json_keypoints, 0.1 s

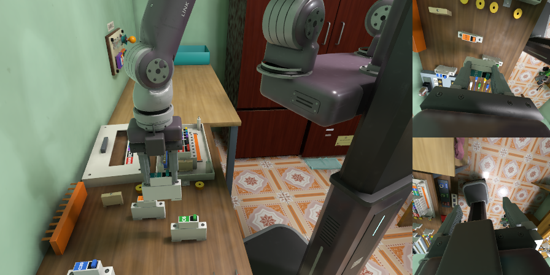R 387 -144 371, 0 0 -100, 0 -100 0, 94. L 14 529 176, 0 -1 -100, -35 -94 1, 44. Base. Camera -372 630 502, 75 -40 -52, -46 -89 2
{"right": {"points": [386.7, -143.6, 490.9, 386.7, -86.9, 370.8, 386.7, -200.9, 371.1]}, "left": {"points": [14.2, 529.6, 295.8, 2.8, 498.5, 176.1, 25.0, 558.7, 175.5]}, "base": [0.0, 0.0, 0.000]}

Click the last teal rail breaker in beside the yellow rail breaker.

{"right": {"points": [387.0, -143.5, 490.7, 387.0, -86.5, 370.7, 387.0, -200.5, 370.7]}, "left": {"points": [61.9, 503.8, 300.9, 52.1, 477.2, 181.2, 70.8, 528.1, 180.6]}}
